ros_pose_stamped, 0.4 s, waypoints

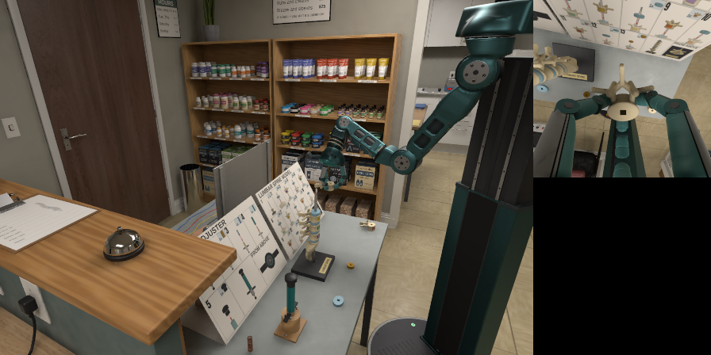R 353 -327 266, 0 0 -100, -91 -42 0, 33, tips 0 -26 152, 24 14 152, -19 11 152. Base. Camera 966 709 780, -29 -88 -37, -95 32 -3
pose: {position: {x: 0.3530, y: -0.3266, z: 0.2660}, orientation: {x: 0.841, y: -0.541, z: 0.002, w: 0.001}}
gripper: {position: 0.0334}
thumb: {thumb_x: 0.0000, thumb_y: -0.0256, thumb_z: 0.1517}
index: {index_x: 0.0242, index_y: 0.0140, index_z: 0.1517}
middle: {middle_x: -0.0186, middle_y: 0.0107, middle_z: 0.1516}
base: {forward: 0.0000, left: 0.0000, turn_left: 0.000}

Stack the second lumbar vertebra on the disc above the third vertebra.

pose: {position: {x: 0.4131, y: -0.2770, z: 0.3327}, orientation: {x: 0.840, y: -0.543, z: 0.002, w: -0.002}}
gripper: {position: 0.0195}
thumb: {thumb_x: 0.0000, thumb_y: -0.0186, thumb_z: 0.1497}
index: {index_x: 0.0122, index_y: 0.0100, index_z: 0.1478}
middle: {middle_x: -0.0086, middle_y: 0.0057, middle_z: 0.1476}
base: {forward: -0.0001, left: 0.0000, turn_left: 0.000}
